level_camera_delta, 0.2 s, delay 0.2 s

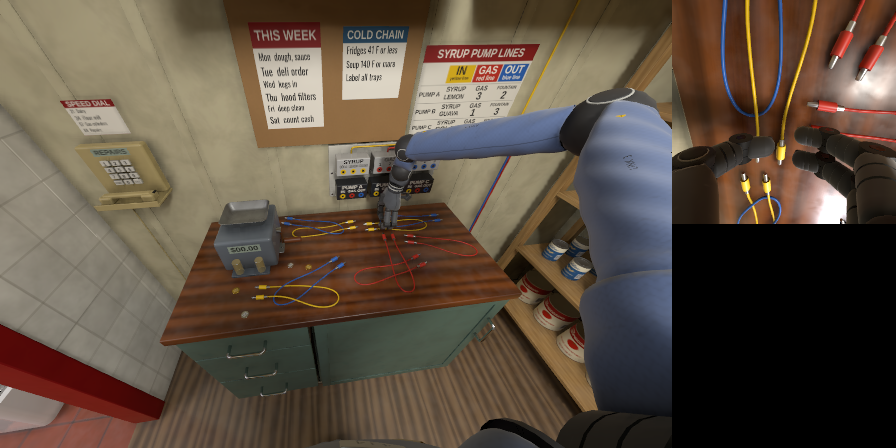R 204 654 763, -14 99 3, 13 5 -99, 21, tips 0 -22 158, 15 21 160, -15 21 160. Base. Camera 1602, 0 65 76, 100 0 0

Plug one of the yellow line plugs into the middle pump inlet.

R496504500500500500499t500500500i500500500m500500500 B500500500
